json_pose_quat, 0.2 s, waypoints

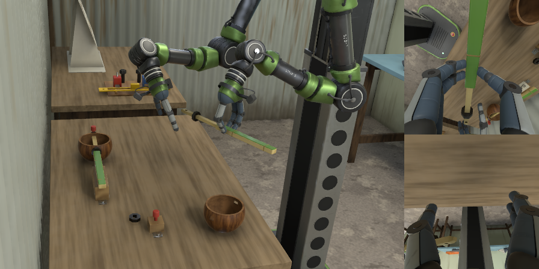R 484 25 162, -34 -3 -94, 9 -100 0, 126, tips 0 -75 145, 12 74 146, -12 74 147. L 346 229 210, 0 0 -100, 87 50 0, 15, tips 0 17 144, 12 -16 146, -12 -16 146. Base. Camera 823 1513 798, -27 -87 -41, -96 26 7
{"right": {"position": [0.484, 0.025, 0.162], "rotation": [0.008, 0.984, 0.042, -0.173], "gripper": 0.126, "thumb": [0.000, -0.075, 0.145], "index": [0.012, 0.074, 0.146], "middle": [-0.012, 0.074, 0.147]}, "left": {"position": [0.346, 0.229, 0.210], "rotation": [0.001, -0.499, -0.866, -0.001], "gripper": 0.015, "thumb": [0.000, 0.017, 0.144], "index": [0.012, -0.016, 0.146], "middle": [-0.012, -0.016, 0.146]}, "base": [0.000, 0.000, 0.000]}

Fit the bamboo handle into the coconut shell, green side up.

{"right": {"rotation": [0.008, 0.984, 0.042, -0.174], "middle": [-0.012, 0.074, 0.146]}, "left": {"position": [0.346, 0.229, 0.211], "gripper": 0.001, "thumb": [0.000, -0.012, 0.130], "index": [0.012, 0.012, 0.131], "middle": [-0.012, 0.012, 0.131]}, "base": [0.000, 0.000, 0.002]}
